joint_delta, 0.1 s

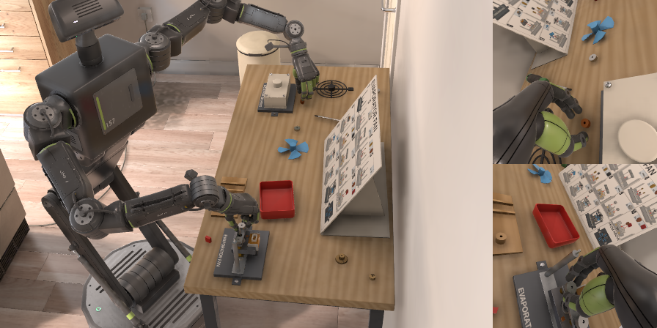R joints 66 23 -58 75 81 -72 -30, 559 -38 954, 0 0 -100, 30 95 0, 16, tips 16 30 125, 24 60 125, 7 62 125, -10 40 66, -22 39 59. L joints 78 99 -101 70 140 -57 -81, 317 627 900, -1 -1 -100, -85 52 0, 28, tips 15 -25 124, 23 -68 125, 6 -68 125, -10 -40 66, -22 -39 60. Torso joints 439. Base. Camera 1350 -927 2193, -49 58 -65, 80 60 -7

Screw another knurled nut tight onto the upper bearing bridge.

R485529481602354536788484t501516496i499496498m499493498r500500497l501500497 L500501501502499500501499t500500500i500499500m500500500r500500500l500500500 B500500500
